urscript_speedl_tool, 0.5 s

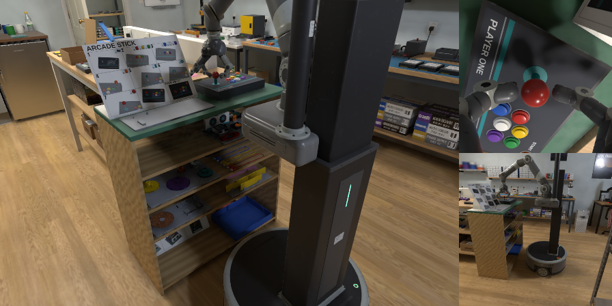R -72 374 1407, 0 100 0, -90 0 45, 41, tips 0 -33 158, 30 122 159, 0 31 160, -30 125 157. Base. Camera 1335, -1 49 87, 100 2 0

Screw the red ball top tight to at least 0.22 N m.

speedl(in_tool([0.000, 0.000, 0.000, 0.00, 0.00, 0.00]), a=5)
rq_move(215)
set_thumb([0.000, 0.014, -0.006])
set_index([0.000, -0.006, 0.006])
set_middle([0.000, -0.027, -0.010])
set_ring([0.000, -0.008, 0.006])
set_base([0.000, 0.000, 0.000])
